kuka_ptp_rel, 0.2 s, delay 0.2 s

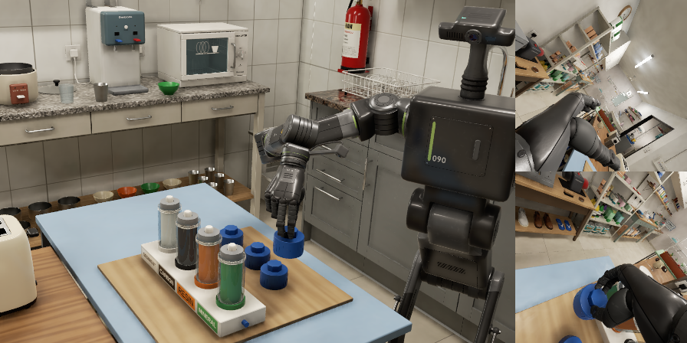R joints 65 49 -47 104 59 -83 29, 532 -242 1035, 0 0 -100, 97 22 -1, 28, tips 15 25 124, 25 68 126, 6 68 125, -10 42 57, -22 41 51. L joints 28 31 7 116 71 -47 74, 517 219 1236, 31 -94 16, -94 -33 -5, 96, tips 15 12 123, 21 -106 124, 4 -106 125, -13 -107 122, -28 -104 102. Torso joints 317. Base. Camera 1593 293 1610, -81 -47 -35, -52 85 4

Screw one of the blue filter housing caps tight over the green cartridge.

R: PTP_REL {A1 5.31, A2 -3.34, A3 0.51, A4 -11.69, A5 2.66, A6 -0.72, A7 -10.07}
R: GRIP(13.2)
